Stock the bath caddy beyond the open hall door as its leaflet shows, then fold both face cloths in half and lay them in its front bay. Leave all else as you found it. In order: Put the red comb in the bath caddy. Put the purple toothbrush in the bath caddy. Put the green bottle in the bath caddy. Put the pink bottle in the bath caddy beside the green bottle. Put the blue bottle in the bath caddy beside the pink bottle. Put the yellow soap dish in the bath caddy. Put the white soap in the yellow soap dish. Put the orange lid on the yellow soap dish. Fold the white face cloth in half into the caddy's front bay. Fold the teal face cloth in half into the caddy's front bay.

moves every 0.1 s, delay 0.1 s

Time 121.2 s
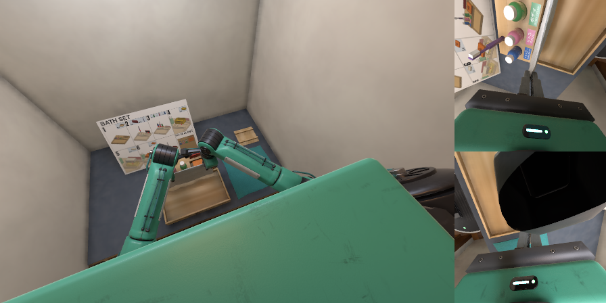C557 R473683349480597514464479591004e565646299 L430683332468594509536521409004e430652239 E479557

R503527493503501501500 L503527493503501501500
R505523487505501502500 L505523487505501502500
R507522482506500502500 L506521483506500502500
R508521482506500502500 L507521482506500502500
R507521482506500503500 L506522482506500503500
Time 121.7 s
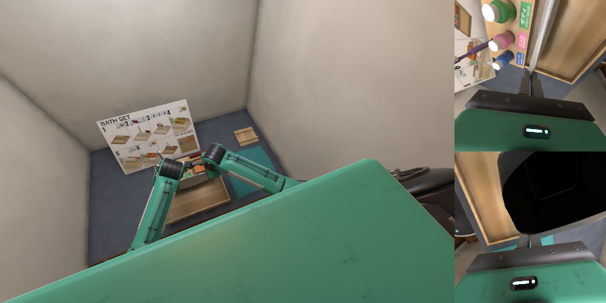C557 R476695343478595521465472589004e571648291 L432695326465592516535529411004e430654228 E479557

R506521482506500503500 L506522482506500503500
R507521482506500502500 L506522482506500502500
R507521482506501502500 L506521482506500502500
R507521482506500503500 L507521482506500503500
R507521483506500503500 L507521482506500503500
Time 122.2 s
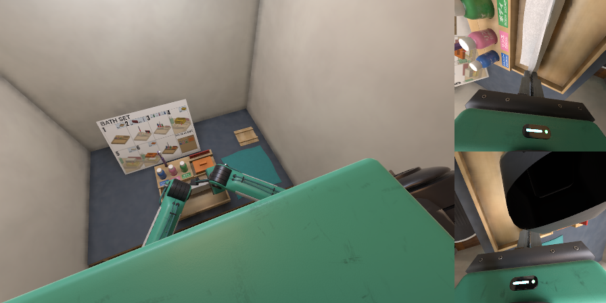C557 R479706334474591531467461586004e578650280 L435706317462589525534539414004e430656215 E479557

R507521483506500502500 L506521482506500502500
R507521482507500502500 L506521482506500502500
R507521482507500502500 L506521483506500503500
R506518484505500502500 L506518484506500503500
R504511491503500501500 L504512490
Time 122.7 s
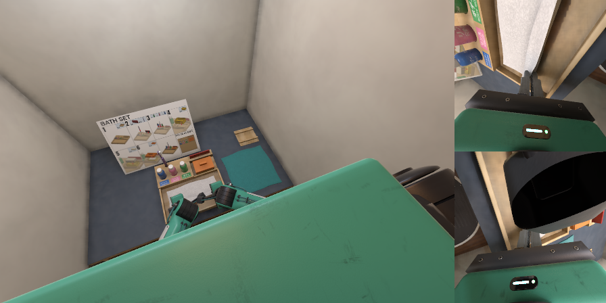C557 R482716326470587540468452581004e583651270 L438716309458584534532549419004e431655205 E479557

hold
hold
R500501500
hold
hold
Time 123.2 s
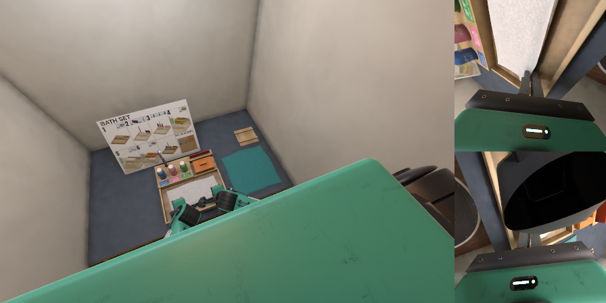C557 R483717325470586541468451581004e583651269 L439717308458584535532550419004e431655204 E479557

R500501499
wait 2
R502488494500501501522 L502488492500500500522
R502474490499503501500 L505475486
R498463496495506501500 L505469485
R490457506490510502500 L504470489
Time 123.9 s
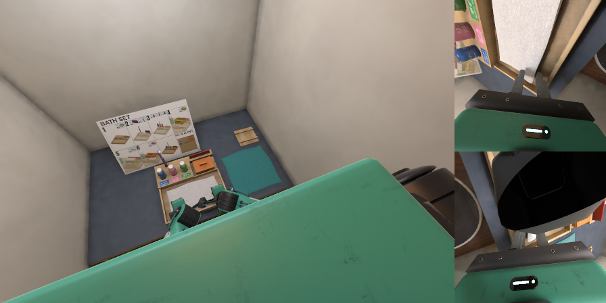C557 R483710323470587540471452583026e585650268 L440710304458584535532550419026e431655199 E479557

R482457519486514502500 L501482495
R478459526484516503500e458508517
R480467524485514503500
R485476517489510502500
R493487508495505500500
